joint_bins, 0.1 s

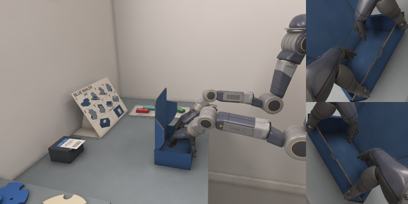R joints -23 21 14 74 9 -58 -22, 553 -52 867, 3 1 -100, 88 47 3, 96, tips 15 -13 123, 21 104 125, 4 106 126, -13 107 122, -27 102 104. L joints -7 21 -2 73 18 -59 -28, 557 80 865, 2 -2 -100, -85 53 -3, 96, tips 15 12 123, 21 -106 124, 4 -106 125, -13 -106 121, -28 -105 102. Torso joints 696. Base. Camera 482 865 1388, 25 -90 -35, -97 -26 -3

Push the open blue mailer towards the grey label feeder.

132 140 128 112 128 132 124 255 128 128 128 128 128 128 128 128 128 128 128 128 128 128 128 128 140 128 112 130 132 125 255 128 128 128 128 128 128 128 128 128 128 128 128 128 128 128 128 128 128 128
